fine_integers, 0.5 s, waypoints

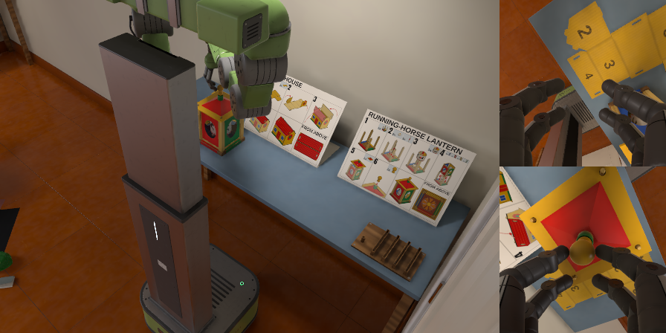R 410 239 283, 6 -4 -100, -85 52 -8, 27, tips 19 -22 147, 18 21 148, -18 18 146, -18 -20 146. L 337 505 282, 0 0 -100, 84 -55 0, 39, tips 18 28 146, 18 -27 147, -18 -27 147, -18 27 147. Base. Camera -667 -729 1160, 59 44 -68, 62 -78 4
41024,23863,28317,-15162,27073,-1018,2709,1872,-2168,14700,1842,2141,14768,-1842,1794,14612,-1842,-1979,14603,33671,50529,28176,27627,14949,-49,3895,1842,2755,14628,1842,-2741,14673,-1842,-2741,14673,-1842,2744,14672,0,0,0

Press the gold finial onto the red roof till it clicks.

41096,23854,30602,-15367,27454,-19,1506,1872,-1517,14646,1842,1392,14678,-1842,1436,14641,-1842,-1602,14653,33670,50526,28180,27629,14951,-30,3911,1842,2776,14633,1842,-2772,14680,-1842,-2773,14680,-1842,2775,14679,2,-2,0
